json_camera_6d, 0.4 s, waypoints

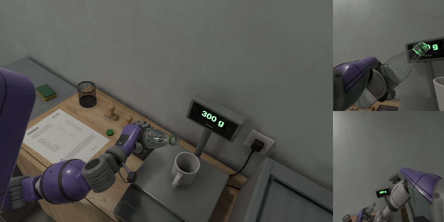R 102 198 232, -46 -27 85, 78 -58 24, 96, tips 15 -12 123, 21 106 124, 4 106 125, -13 107 122. L -57 89 754, 50 14 86, -9 99 -11, 29, tips 15 -20 123, 20 -66 124, 4 -63 125, -13 -70 121. Camera 792, 16 -70 -70
{"right": {"position": [0.102, 0.198, 0.232], "rotation": [-0.422, -0.773, -0.474, 0.780, -0.576, 0.244], "gripper": 0.096, "thumb": [0.015, -0.012, 0.123], "index": [0.021, 0.106, 0.124], "middle": [0.004, 0.106, 0.125], "ring": [-0.013, 0.107, 0.122]}, "left": {"position": [-0.057, 0.089, 0.754], "rotation": [0.862, 0.021, -0.506, -0.086, 0.991, -0.107], "gripper": 0.029, "thumb": [0.015, -0.020, 0.123], "index": [0.020, -0.066, 0.124], "middle": [0.004, -0.063, 0.125], "ring": [-0.013, -0.070, 0.121]}}

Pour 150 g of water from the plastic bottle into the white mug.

{"right": {"position": [0.102, 0.198, 0.232], "rotation": [-0.422, -0.772, -0.475, 0.780, -0.576, 0.244], "gripper": 0.096, "thumb": [0.015, -0.012, 0.123], "index": [0.021, 0.106, 0.124], "middle": [0.004, 0.106, 0.125], "ring": [-0.013, 0.107, 0.122]}, "left": {"position": [-0.036, 0.107, 0.762], "rotation": [0.885, 0.103, -0.455, -0.146, 0.987, -0.061], "gripper": 0.014, "thumb": [0.016, -0.040, 0.120], "index": [0.020, -0.055, 0.122], "middle": [0.004, -0.056, 0.123], "ring": [-0.012, -0.068, 0.121]}}
